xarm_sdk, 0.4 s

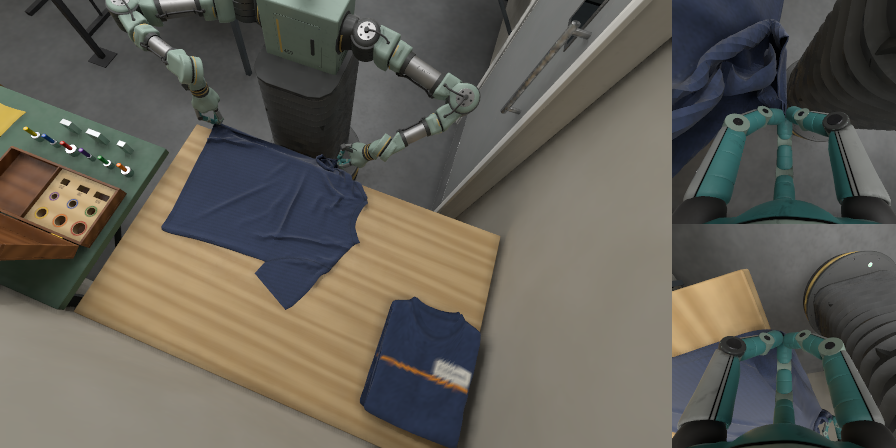R 369 -245 835, 0 0 -100, -71 71 0, 0, tips 0 -10 145, 6 4 143, -5 3 143. L 295 244 740, 0 -65 -76, -65 -58 49, 0, tips 0 11 145, 6 -4 143, -5 -2 143. Base. Camera 922 414 1822, -32 -8 -94, -36 93 4
right.set_servo_cartesian([369.0, -244.9, 835.3, 179.8, 0.1, -134.9])
right.set_gripper_position(0)
right.move_thumb(0.0, -10.2, 144.8)
right.move_index(5.8, 3.9, 143.0)
right.move_middle(-5.5, 3.5, 143.3)
left.set_servo_cartesian([295.0, 243.6, 740.0, 147.0, -24.8, -33.0])
left.set_gripper_position(0)
left.move_thumb(0.0, 10.7, 144.7)
left.move_index(5.6, -4.0, 143.1)
left.move_middle(-5.1, -1.9, 142.5)
base.move(0.0, 0.0, 0.0)

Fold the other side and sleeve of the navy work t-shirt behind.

right.set_servo_cartesian([369.8, -242.0, 832.7, 179.8, 0.1, -134.9])
right.move_thumb(0.0, -3.8, 141.2)
right.move_index(-1.1, -1.0, 138.7)
right.move_middle(1.4, -0.4, 138.8)
left.set_servo_cartesian([311.2, 242.9, 706.4, 147.5, -36.9, -27.1])
left.set_gripper_position(4)
left.move_thumb(0.0, 4.3, 141.2)
left.move_index(-1.4, 0.2, 138.7)
left.move_middle(1.6, 1.2, 138.6)
base.move(-0.1, 0.0, 0.0)
